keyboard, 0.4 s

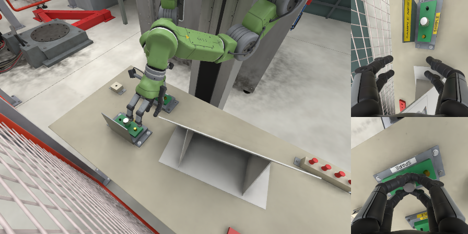R -79 582 566, 0 100 0, 54 0 -84, 0, tips 19 -3 144, 18 6 146, -18 5 145, -18 -5 145. L -102 456 327, -29 90 -32, 49 43 76, 70, tips 18 43 146, 18 -43 146, -18 -43 146, -18 43 146. Base. Camera 643, 1 82 58, 100 -1 0

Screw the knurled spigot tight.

R> q14 z30 thumb 0 -44 18 index 0 54 28 middle 0 54 27 ring 0 -55 27
